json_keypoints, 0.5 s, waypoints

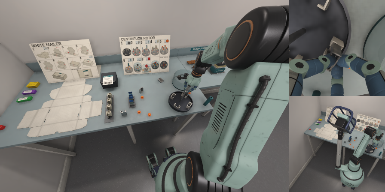R 383 -237 941, -2 3 -100, 57 -82 -4, 0, tips 0 -10 146, 6 4 146, -6 4 146. Base. Head -17 53. Camera 45 188 1477, 57 -18 -80, -29 -96 0
{"arm": {"points": [385.1, -241.0, 1061.3, 377.0, -228.7, 941.8, 388.5, -245.2, 941.0], "thumb": [0.0, -10.1, 146.3], "index": [6.0, 4.2, 145.9], "middle": [-5.6, 4.0, 146.2]}, "base": [0.0, 0.0, 0.000], "head": [-0.297, 0.926]}

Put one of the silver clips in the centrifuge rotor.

{"arm": {"points": [385.1, -241.0, 1054.6, 376.9, -228.5, 935.1, 388.6, -245.2, 934.3], "thumb": [0.0, -0.2, 141.3], "index": [-5.5, -3.3, 138.4], "middle": [7.1, -4.8, 137.3]}, "base": [0.0, 0.1, 0.000]}
